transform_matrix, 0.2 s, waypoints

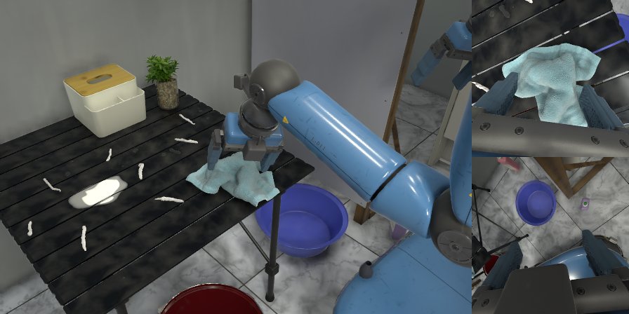R 346 -169 565, 37 7 -93, -38 -90 -22, 94. L 452 260 473, 41 1 -91, -41 -89 -19, 94. Camera -81 632 984, 65 -45 -61, -57 -82 0
right matrix: 0.848 -0.381 0.369 0.346 -0.433 -0.899 0.066 -0.169 0.307 -0.215 -0.927 0.565; gripper: 0.094
left matrix: 0.818 -0.405 0.408 0.452 -0.446 -0.895 0.006 0.260 0.362 -0.187 -0.913 0.473; gripper: 0.094

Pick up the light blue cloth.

right matrix: 0.848 -0.381 0.369 0.346 -0.433 -0.899 0.066 -0.169 0.307 -0.215 -0.927 0.564
left matrix: 0.849 -0.407 0.337 0.454 -0.405 -0.911 -0.079 0.261 0.339 -0.069 -0.938 0.461
